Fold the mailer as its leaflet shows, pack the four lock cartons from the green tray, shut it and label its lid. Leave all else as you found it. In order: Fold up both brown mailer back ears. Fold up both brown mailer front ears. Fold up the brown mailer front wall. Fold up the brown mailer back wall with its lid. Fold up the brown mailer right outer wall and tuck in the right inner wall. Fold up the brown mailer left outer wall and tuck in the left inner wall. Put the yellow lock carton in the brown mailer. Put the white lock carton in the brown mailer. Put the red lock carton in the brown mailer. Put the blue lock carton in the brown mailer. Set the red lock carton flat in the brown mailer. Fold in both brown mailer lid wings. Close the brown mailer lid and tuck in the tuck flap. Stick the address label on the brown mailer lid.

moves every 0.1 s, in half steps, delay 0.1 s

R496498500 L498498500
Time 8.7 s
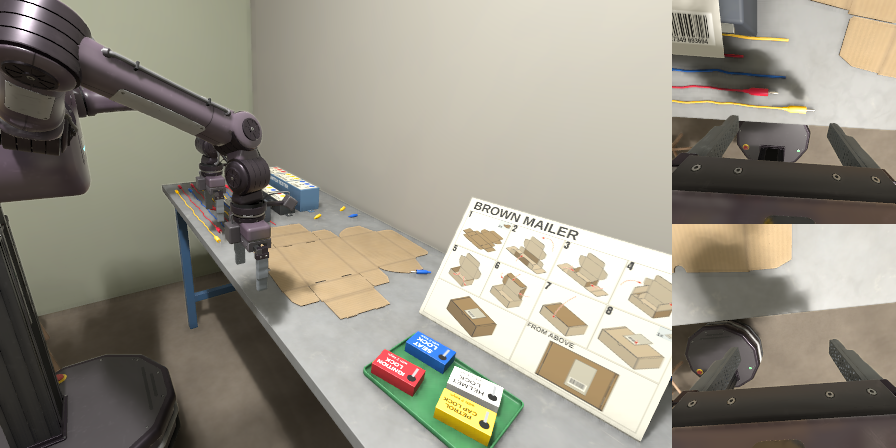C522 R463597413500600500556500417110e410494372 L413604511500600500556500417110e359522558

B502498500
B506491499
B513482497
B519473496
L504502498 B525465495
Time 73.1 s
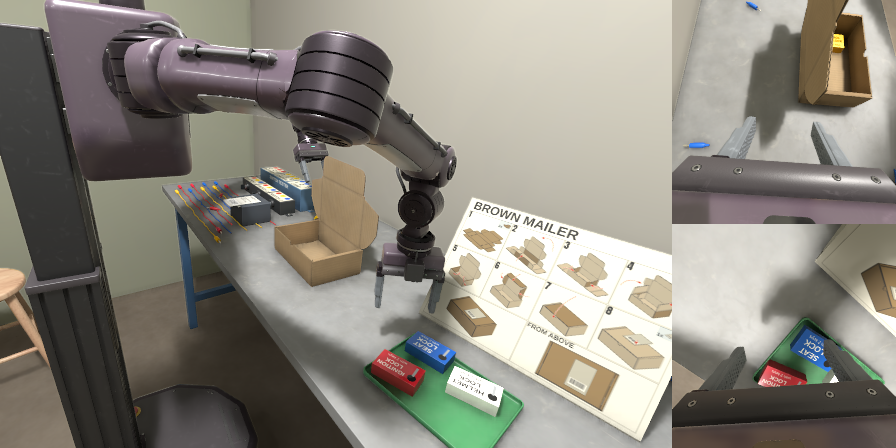C522 R546603396500600500599500488096e502501346 L492581544530580448415498448068e402498554

R577508406498540500500e505508512
R575506402500542500500e511510515
R571506400500542500500e513512525
R563502406498538498500
R537500442498522498500
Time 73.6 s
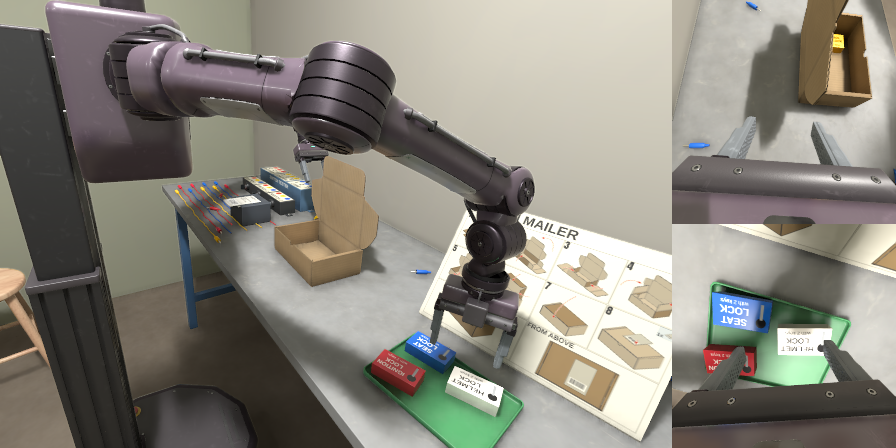C522 R567605369499600500587501450096e503503347 L493580544530580448415498448068e401498554

hold
R498496500
hold
R496504500
R496532504
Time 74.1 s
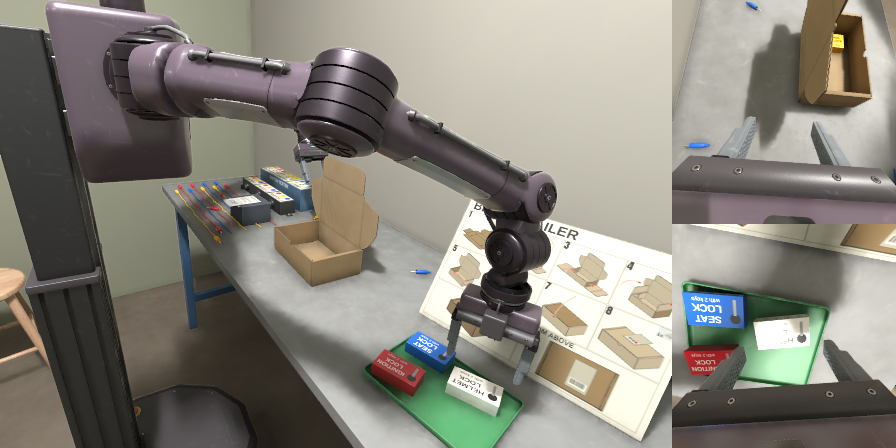C522 R571605365500600500584500445096e504504349 L492580544530580448415498448068e401498554

R498556506
R498552504
R496534502500500498500
R496522500
R496518500
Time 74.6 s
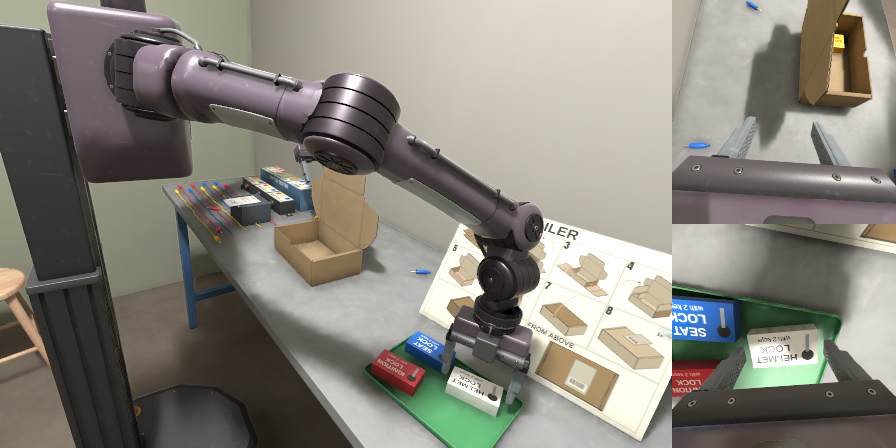C522 R571617365500600499584500445096e506510353 L493581544530580448415498448068e401498554

R496510500
R496504500500500500485
R498500500
R498500500
hold
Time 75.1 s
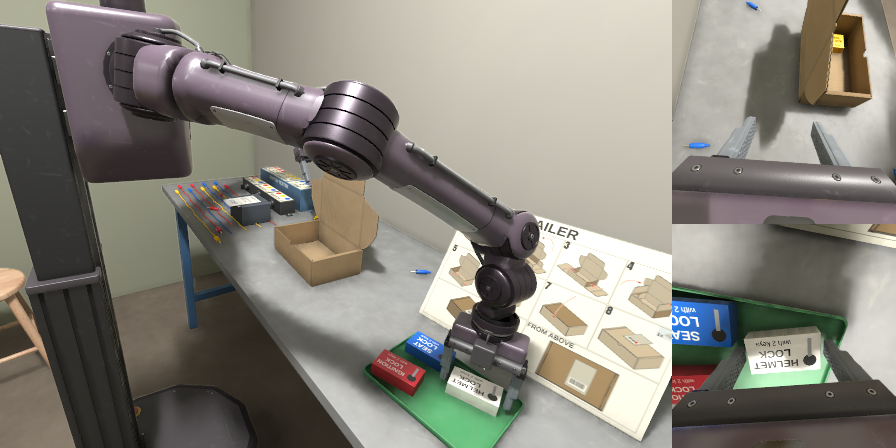C522 R571620365500600500584500445090e506512355 L493580544530580448415498448068e401498554

hold
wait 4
R494496500
R492496500
hold
hold
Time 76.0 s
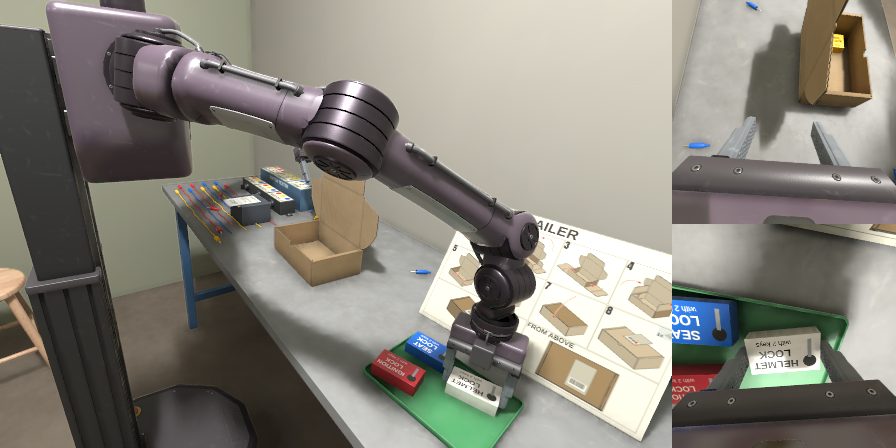C522 R570620365500600500584500445084e506512354 L493580544530580448415498448068e401498554

hold
R500490502
R498476506502498500500
R485450523502492500500
R468430542500484500500
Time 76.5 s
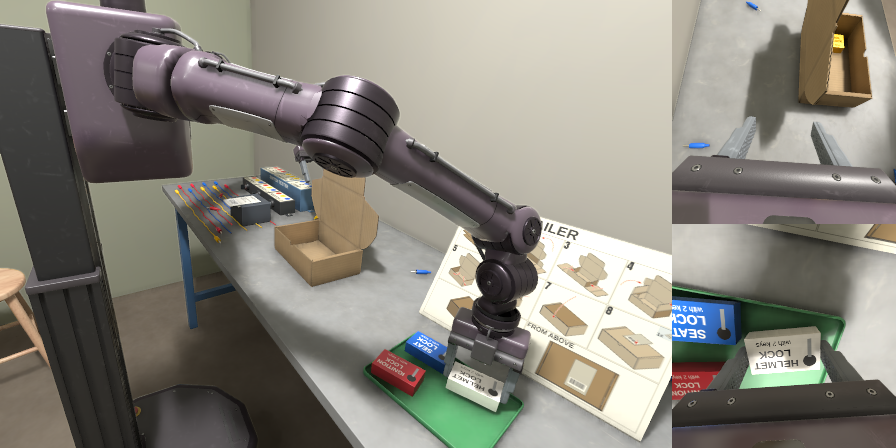C522 R570617366500600500585500447084e506511353 L493580544530580448415498448068e401498554

R450444567500476498500e493464474
R437472588500468498500
R433486598500466500500
R433486598500466500500
R433486598500466500500
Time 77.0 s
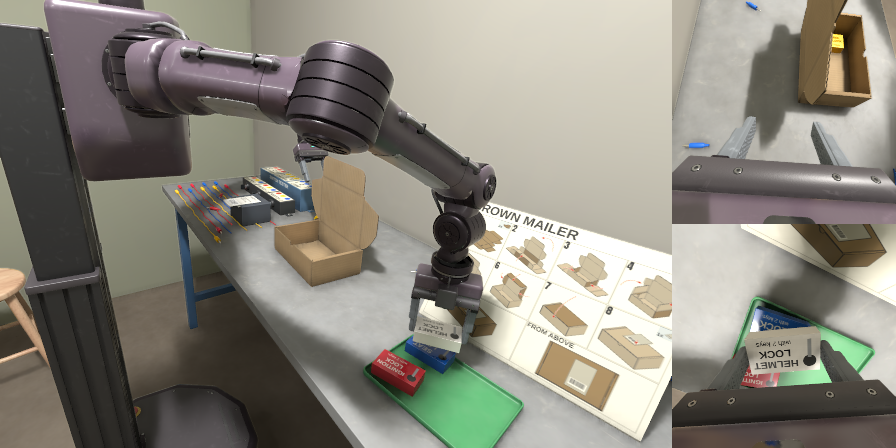C522 R556606388501600500596499471084e502503346 L492580544530580448415498448068e402498554

R431486594502466500500e515492525 Le508502496
R431484594502466500500
R431482596502466500500
R431482594502466500500
R431480592500468498500e523490553
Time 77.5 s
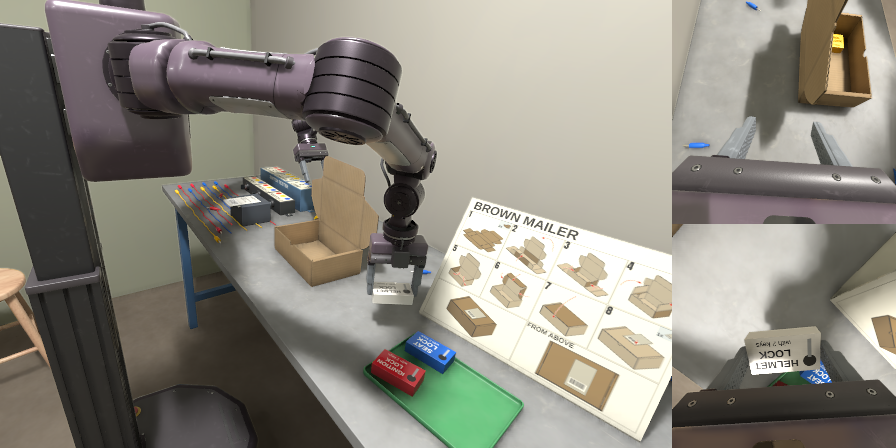C522 R537603415502600502600498504084e505502352 L492580544530580448415498448068e401498554

R429480592500470498500e523492563
R429478590502470500500e521490563
R427476588502472500500
R425474586502474500500
R425478586502478500500
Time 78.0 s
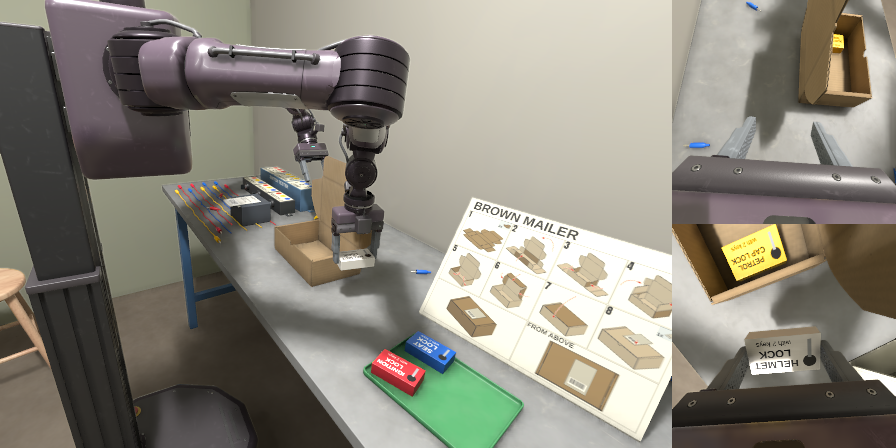C522 R518597440502600503595497532084e511499368 L492580544530580448415498448068e402497554

R429480588502484500500e507498592
R437494594498486500500e502502610
R445508599496484502500e494510618
R451520601496482502500e483512623
R457524592496482502500
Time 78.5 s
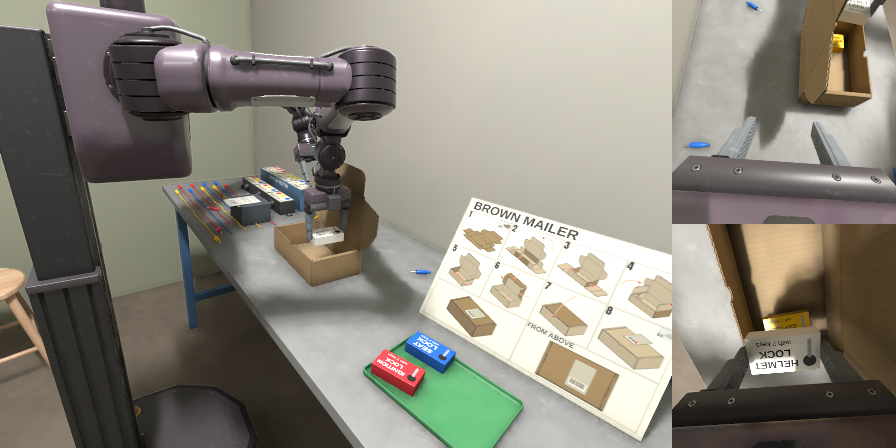C522 R500596467501600502588498547084e512499394 L492580544530579448415498448068e401498554

R475512555498490502500
R491502517
hold
hold
hold
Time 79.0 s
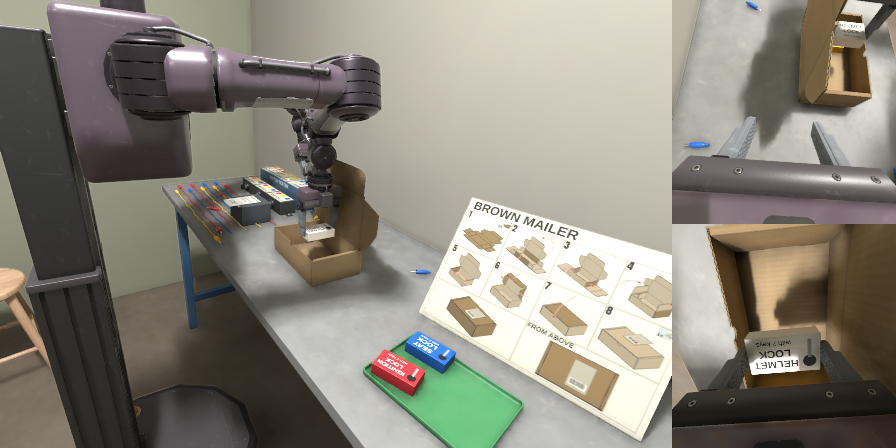C522 R496599477500600500585500553084e509502410 L492580544530580448415498448068e401498554

hold
R500500498
R502500496
hold
hold
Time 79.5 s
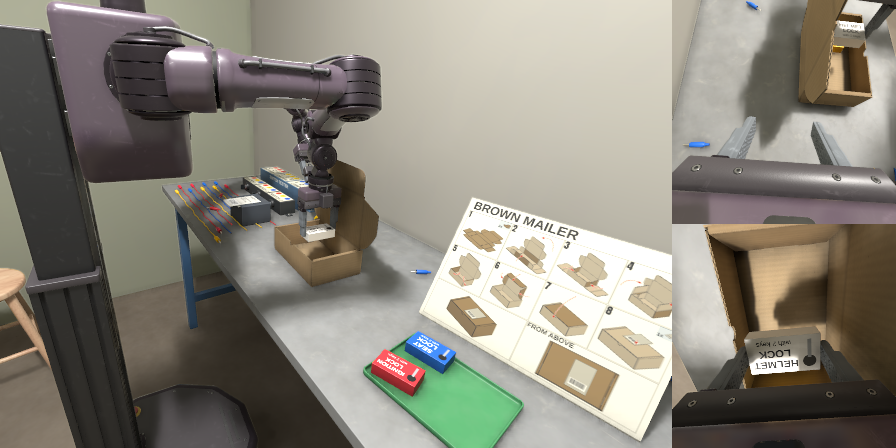C522 R496599477500600500585500553084e509502409 L492581544530579447415498448068e401498554

hold
hold
R500534498
R500570498
R500580494
R504570492
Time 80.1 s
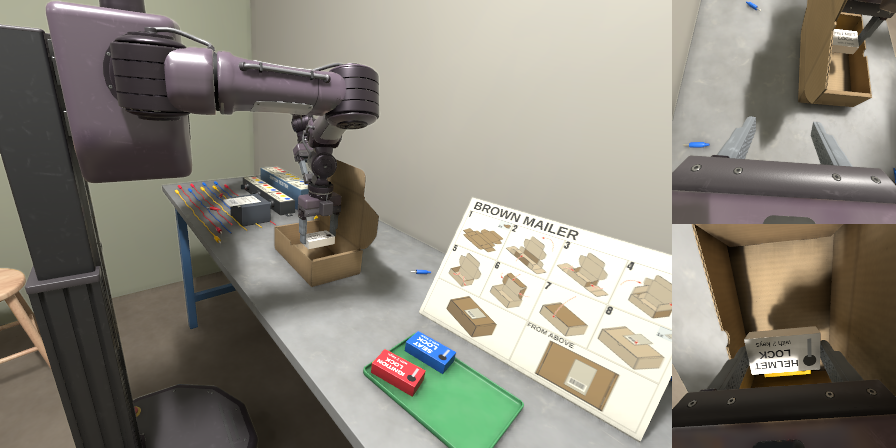C522 R496607477500600500585500553084e508506411 L492580544530579448415498448068e401498554

R502552492
R500534496
R498518498
R498508496500500500512
R500502498
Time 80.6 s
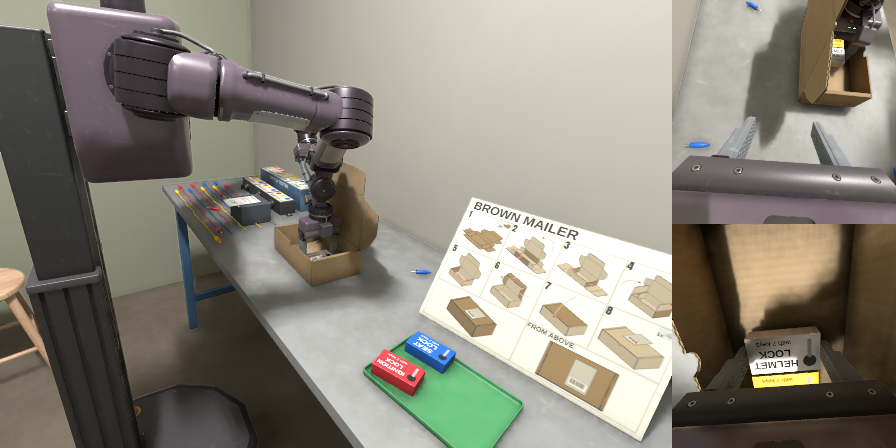C522 R497620476500600500585500553084e507514412 L492580544530579448415498448068e401498554

R500502498
R500500498
R500498498e498496504
R500492498e498490508
R498480496
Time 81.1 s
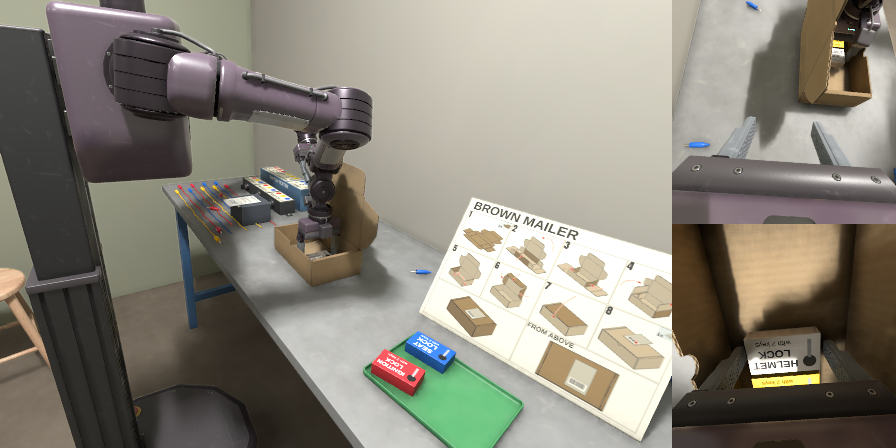C522 R497621476500600500585500553096e507514412 L492581544530579447415498448068e401498554

R498442496
R502406492500502498503
R510408469500506498500
R519434441500514500500
R531464412500522500500
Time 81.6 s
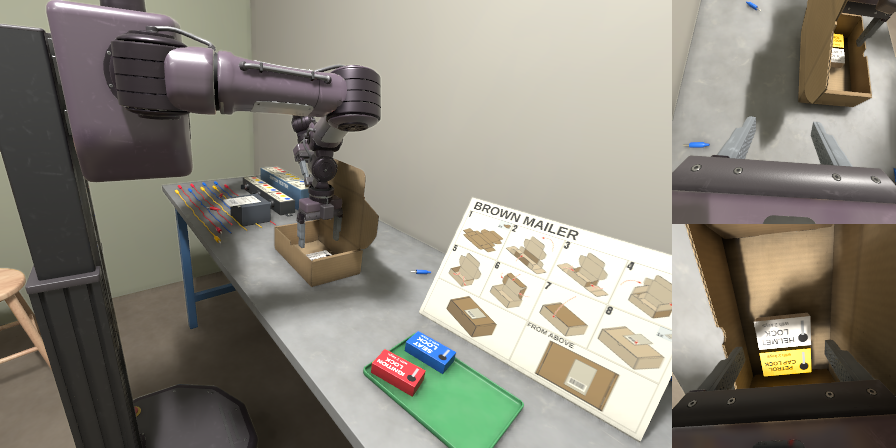C522 R498604474501600500586499551099e509504407 L492581544530579447415498448068e401498554

R538488396500526498500e517488403
R542498390502528498500e510490395
R540500390502530500500e500496396 Le510498495
R538504392500530500500e491502402
R540506392500532500500e483504403
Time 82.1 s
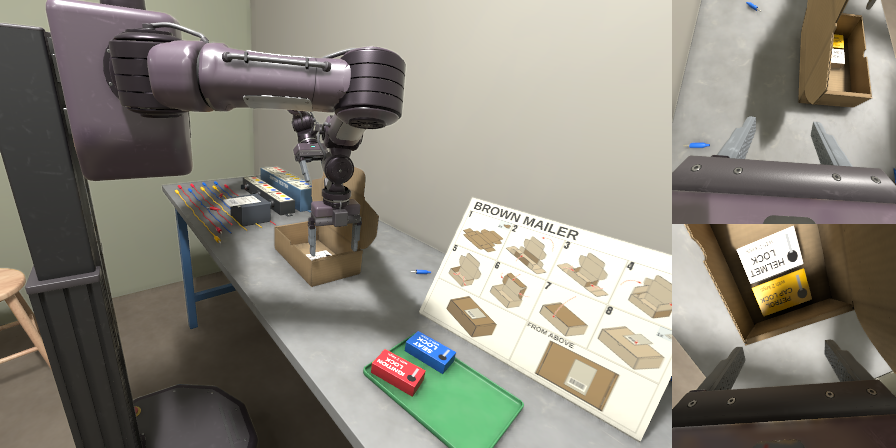C522 R508599447502600501596498528099e513501378 L492580544530579448415498448068e401497554

R542506394500534500500e477504407
R542508394500534502500e471506411
R542512392500536502500e468506420
R542512392498538502500e464504426
R542510396500540502500e464504436
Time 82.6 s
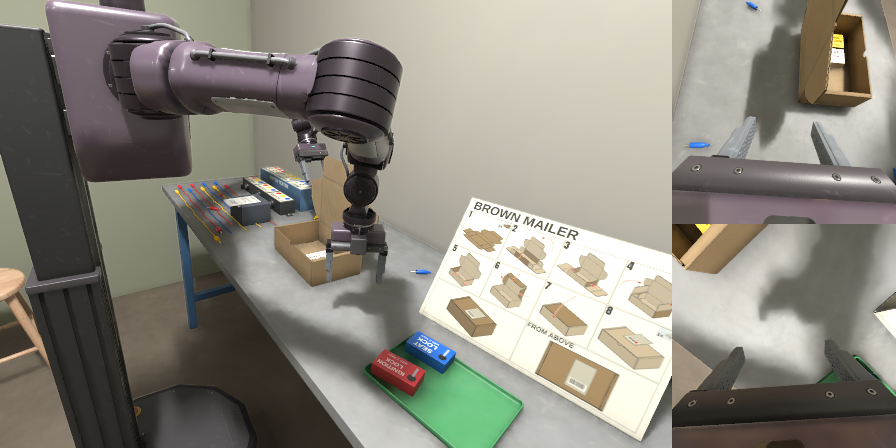C522 R520602417501600501600499496099e505502351 L492580544530580448415498448068e401498554

R542510396500540502500
R540510394498542500500
R542508394498544500500
R542506394500542500500
R539506402500540498500
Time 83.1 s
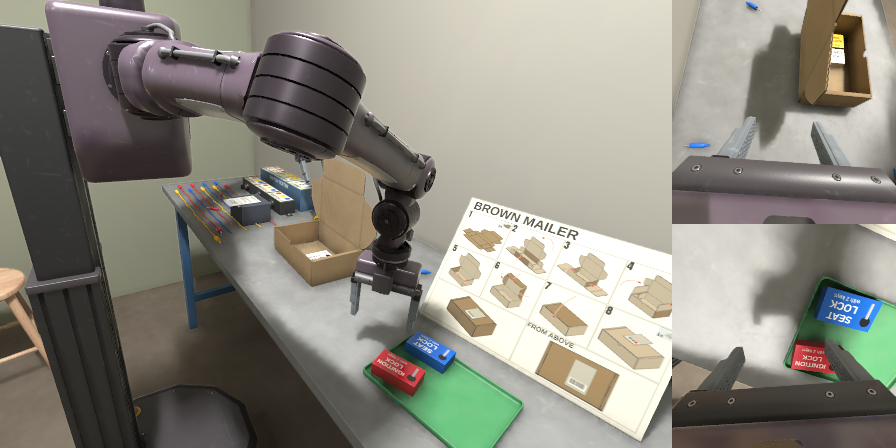C522 R532605388500600500590500457099e493503334 L492580544530580448415498448068e401498554

R523502441500524498500
R507498482
hold
hold
hold
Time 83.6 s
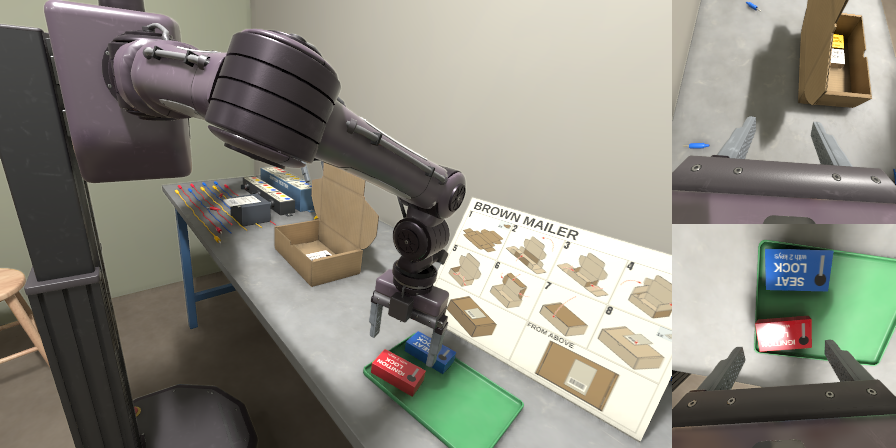C522 R538606374500600500581500441099e488504329 L493580544530580448415498448068e402498554

hold
R496498502500502500500
hold
hold
hold
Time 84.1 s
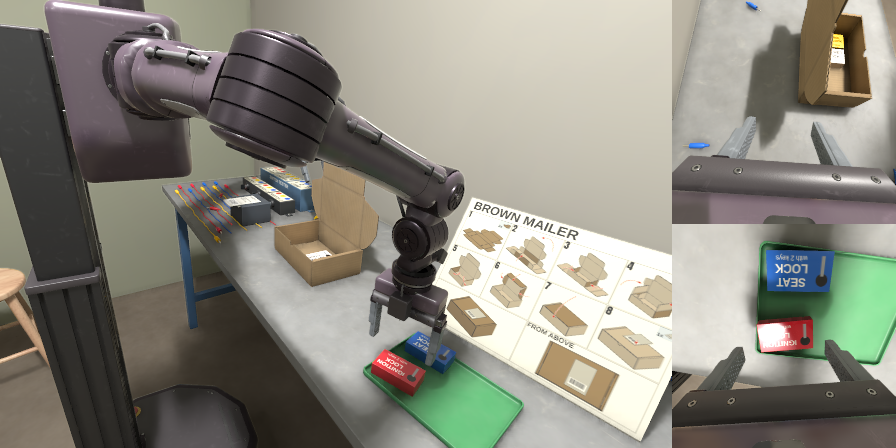C522 R538606374500600500580500440099e489504329 L492580544530580448415498448068e402498554

R498528498
R500556496
R500558496
R500542498e521504521
R498526498
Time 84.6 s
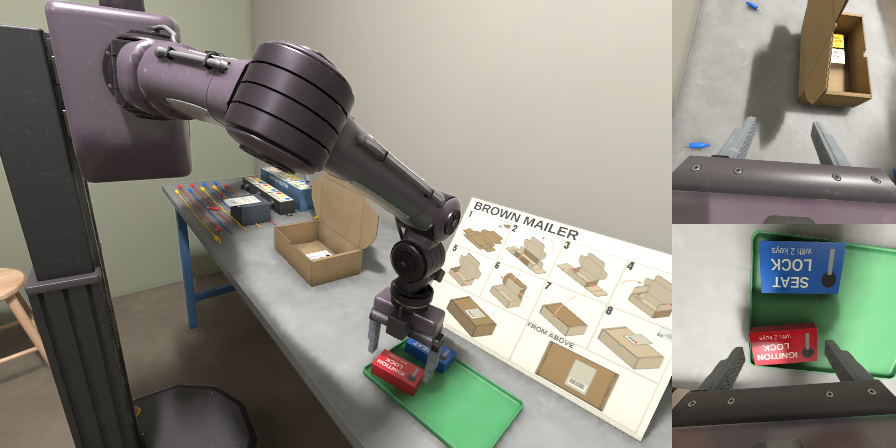C522 R538617374500600500580500440099e491505332 L493580544530580448415498448068e402498554

R498512500500500500482
R496506498
R498502500
hold
hold
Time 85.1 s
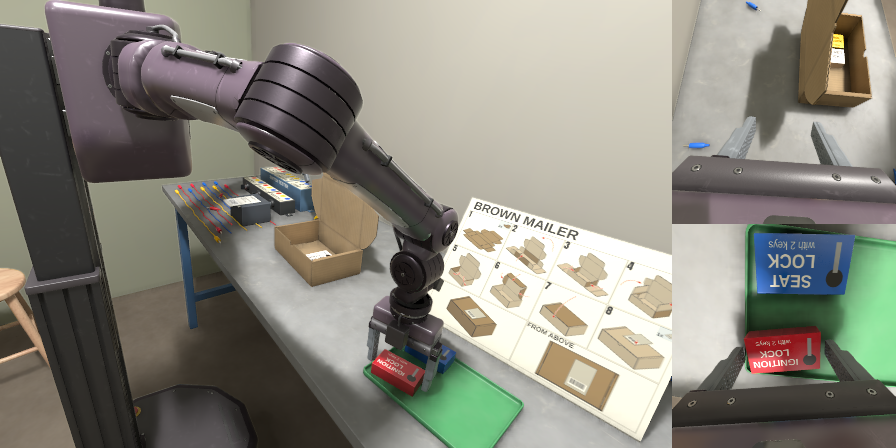C522 R538620374500600500580500440098e493506334 L492580544530580448415498448068e402498554

hold
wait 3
R496490500
R496476504
R489448523500492498500
R477426547500480498500
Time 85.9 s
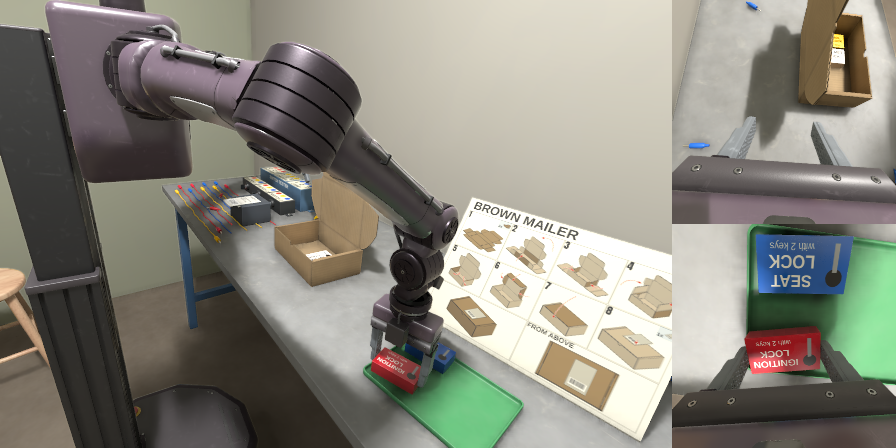C522 R538618374500600500580500440084e493505333 L493580544530580448415498448068e402498554

R462436576500470500500
R455462599500462500500
R452474609500458500500
R452476609502456502500e547490556
R452476607502456502500e546486566
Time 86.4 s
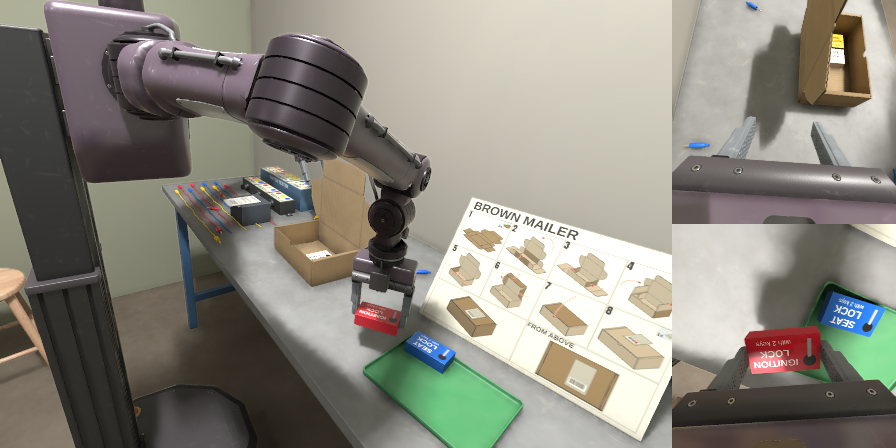C522 R529605396501600500594499467084e496503337 L492580544530580448415498448068e402498554

R450474605502458500500e546490574
R448476605502458498500e542490582
R450476605502456500500
R452476605500456500500
R452476607500456500500
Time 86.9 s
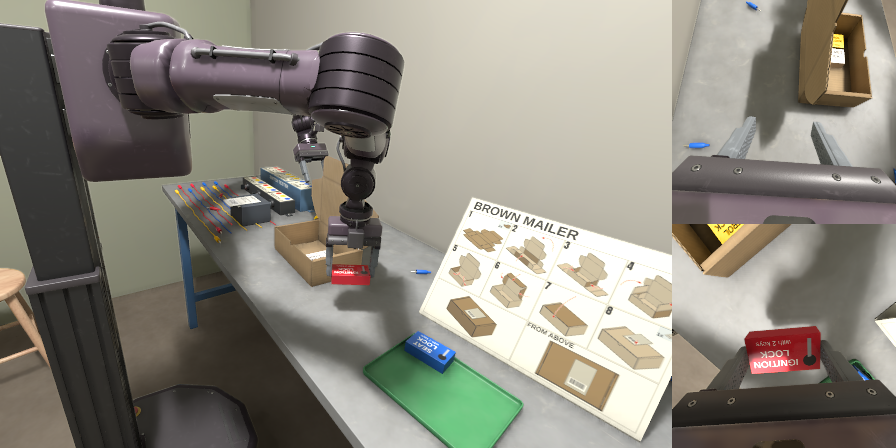C522 R516598425500600501600500508084e508500357 L492580544530580448415498448068e402497554

R450478607500456498500e524490607
R450482605500460498500e514490613 Le508508498
R450494605500470500500e504496618
R452506607500480500500
R454512607500488500500e483504623
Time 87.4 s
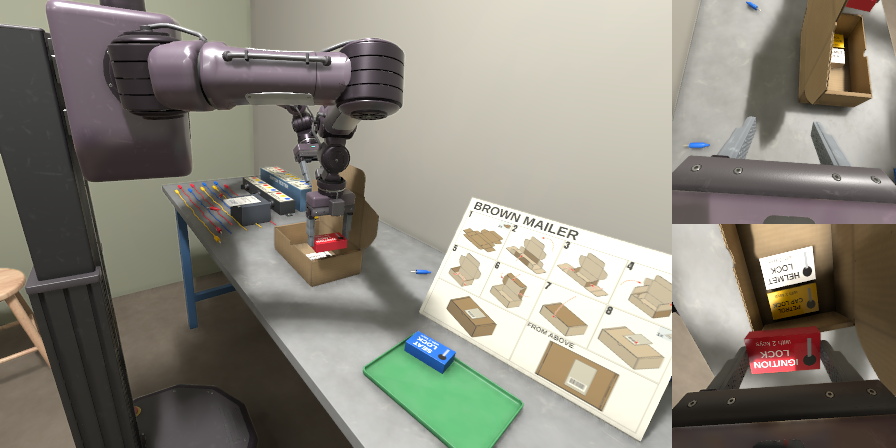C522 R502594455500600500589500545084e513498387 L492581544530580448415498448068e401498554

R456514605500492500500e469496626
R458514604500492500500e460504618
R459512598502494500500e457516600
R473506558502496500500e471510560
R491500517
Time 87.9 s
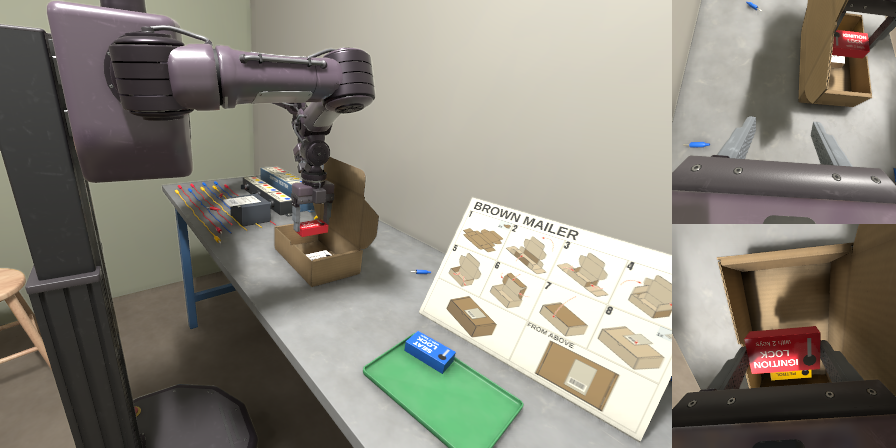C522 R490599485500600500585500552084e505499419 L492580545531579448415498448068e401499554

hold
hold
hold
hold
R498498496
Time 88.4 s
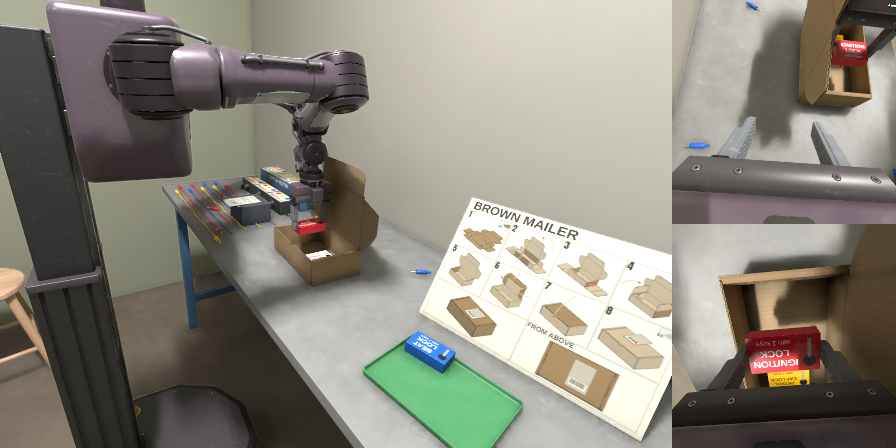C522 R489599487500600500585500553084e503500421 L493580544530580448415498448068e401498554

R500498494
hold
hold
hold
hold
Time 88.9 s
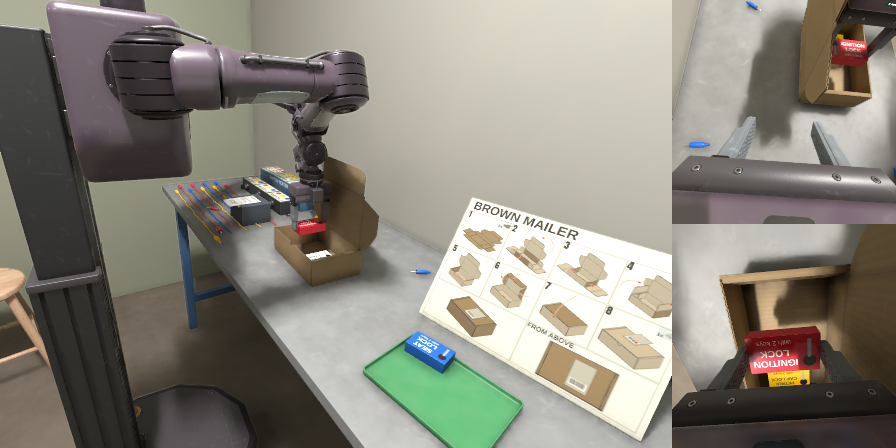C522 R489599487500600500585500553084e504500421 L492580544530579448415498448068e401498554

R504532496496500498500
R506566496492502494500
R506576494492502494500
R504568492496500496500
R502552492498500496500
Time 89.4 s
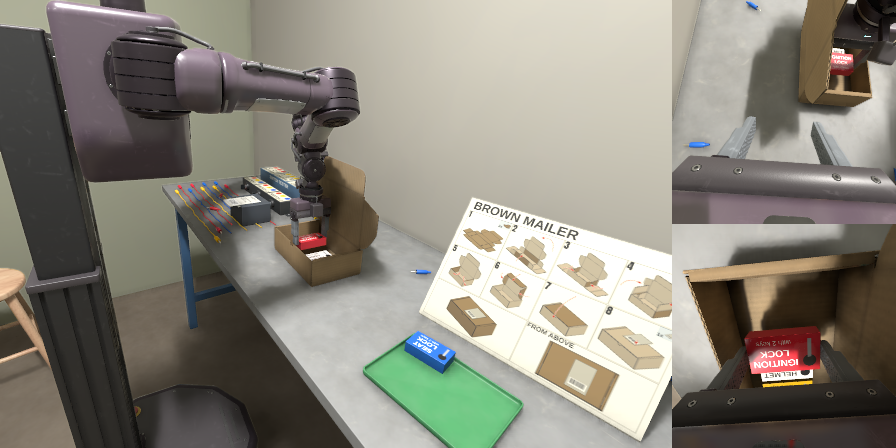C522 R491613487503600495585501552084e500506426 L492581545530579447415498448068e401498554

R500532494500500498500
R502520494
R500512496500500500512
R500514496
hold
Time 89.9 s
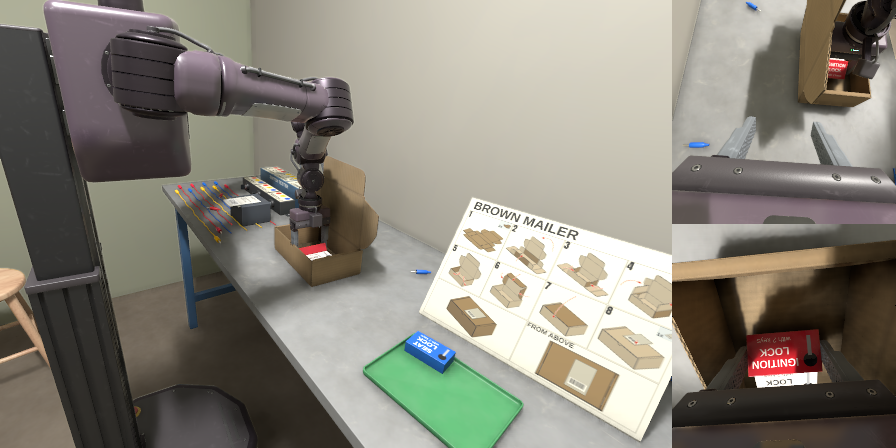C522 R491618486504600494585500552085e499511428 L492580544531579448415498448068e401498554

hold
R498494498
R498488496
R498478496502500500500
R500440498506500504500e517462483
